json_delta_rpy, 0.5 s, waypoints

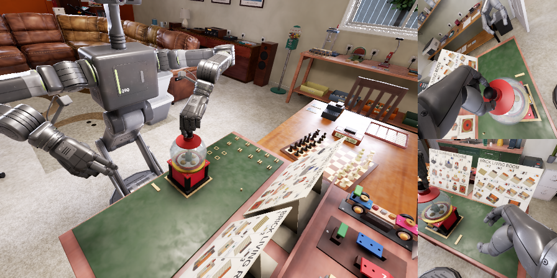R 413 -291 242, -4 54 -84, 100 9 0, 49, tips 15 15 125, 24 79 126, 6 79 126, -10 40 66, -22 39 59. L 472 -8 269, 0 1 -100, -28 96 1, 20, tips 15 -22 124, 16 -70 126, 7 -44 67, -10 -42 58, -22 -41 53. Base. Camera 918 -409 680, -53 61 -59, 72 69 7

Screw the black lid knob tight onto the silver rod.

{"right": {"position": {"x": -0.3, "y": -0.7, "z": -0.4}, "thumb": {"thumb_x": -0.1, "thumb_y": -0.1, "thumb_z": 0.0}, "index": {"index_x": 0.0, "index_y": 0.1, "index_z": 0.0}, "middle": {"middle_x": 0.0, "middle_y": 0.1, "middle_z": 0.0}, "ring": {"ring_x": -0.1, "ring_y": 0.1, "ring_z": -0.5}, "little": {"little_x": 0.3, "little_y": -0.1, "little_z": 0.0}}, "left": {"position": {"x": -1.0, "y": -0.9, "z": -0.1}, "rotation": {"roll": -0.2, "pitch": -0.2, "yaw": 51.8}, "grip": 0.20, "thumb": {"thumb_x": -0.1, "thumb_y": 0.4, "thumb_z": 0.0}, "index": {"index_x": -0.8, "index_y": -0.5, "index_z": 0.0}, "middle": {"middle_x": -1.0, "middle_y": 0.9, "middle_z": 7.6}, "ring": {"ring_x": 0.0, "ring_y": 2.4, "ring_z": 6.1}, "little": {"little_x": 1.2, "little_y": 2.8, "little_z": 5.1}}, "base": {"forward": 0.1, "left": 0.0, "turn_left": 0.0}}
